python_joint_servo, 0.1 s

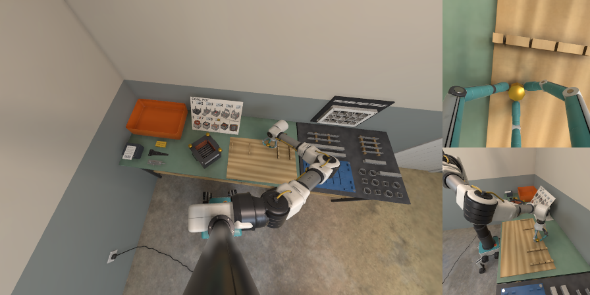R joints 60 63 -88 93 74 -66 -114, 520 -443 819, 0 0 -100, -85 53 0, 32, tips 0 -22 199, 19 11 200, -20 11 199. Torso joints 474. Base. Camera 35 -15 1975, 39 -2 -92, -7 -100 -1
arm.servo_j([1.055, 1.107, -1.544, 1.631, 1.291, -1.156, -1.996])
arm.gripper.move(0.032)
arm.move_thumb(0.000, -0.022, 0.199)
arm.move_index(0.019, 0.011, 0.200)
arm.move_middle(-0.020, 0.011, 0.199)
torso.move(0.474)
base.move(0.000, 0.000, 0.000)

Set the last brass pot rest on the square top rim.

arm.gripper.move(0.024)
arm.move_thumb(0.000, -0.016, 0.200)
arm.move_index(0.019, 0.010, 0.200)
arm.move_middle(-0.017, 0.010, 0.199)
